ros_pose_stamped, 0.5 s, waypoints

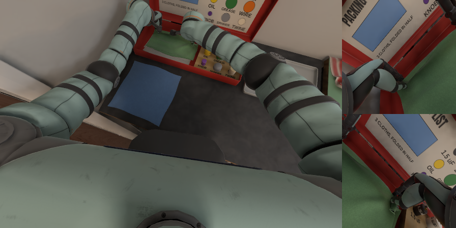R 666 -16 33, 14 -3 -99, 96 -23 14, 0, tips 14 28 104, 18 39 104, 4 35 104. L 709 162 33, 14 -4 -99, -96 23 -14, 0, tips 13 -29 105, 18 -39 105, 6 -41 104. Base. Head 8 66. Camera 111 9 547, 29 6 -96, 14 -99 -2
right_pose: {position: {x: 0.6663, y: -0.0162, z: 0.0334}, orientation: {x: 0.783, y: 0.618, z: 0.043, w: 0.056}}
right_gripper: {position: 0.0000}
right_thumb: {thumb_x: 0.0138, thumb_y: 0.0281, thumb_z: 0.1041}
right_index: {index_x: 0.0181, index_y: 0.0386, index_z: 0.1043}
right_middle: {middle_x: 0.0035, middle_y: 0.0353, middle_z: 0.1040}
left_pose: {position: {x: 0.7086, y: 0.1616, z: 0.0331}, orientation: {x: -0.619, y: 0.783, z: -0.057, w: 0.042}}
left_gripper: {position: 0.0000}
left_thumb: {thumb_x: 0.0126, thumb_y: -0.0295, thumb_z: 0.1052}
left_index: {index_x: 0.0176, index_y: -0.0395, index_z: 0.1046}
left_middle: {middle_x: 0.0057, middle_y: -0.0411, middle_z: 0.1039}
base: {forward: 0.0000, left: 0.0000, turn_left: 0.000}
head: {pan: 0.140, tilt: 1.152}

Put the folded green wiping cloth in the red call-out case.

right_pose: {position: {x: 0.6679, y: -0.0166, z: 0.0329}, orientation: {x: 0.783, y: 0.618, z: 0.045, w: 0.057}}
right_gripper: {position: 0.0056}
right_thumb: {thumb_x: 0.0133, thumb_y: 0.0267, thumb_z: 0.1031}
right_index: {index_x: 0.0180, index_y: 0.0523, index_z: 0.1059}
right_middle: {middle_x: 0.0030, middle_y: 0.0542, middle_z: 0.1060}
left_pose: {position: {x: 0.7105, y: 0.1613, z: 0.0324}, orientation: {x: -0.619, y: 0.783, z: -0.057, w: 0.043}}
left_gripper: {position: 0.0038}
left_thumb: {thumb_x: 0.0131, thumb_y: -0.0280, thumb_z: 0.1028}
left_index: {index_x: 0.0178, index_y: -0.0516, index_z: 0.1052}
left_middle: {middle_x: 0.0039, middle_y: -0.0544, middle_z: 0.1046}
base: {forward: 0.0003, left: 0.0003, turn_left: 0.000}
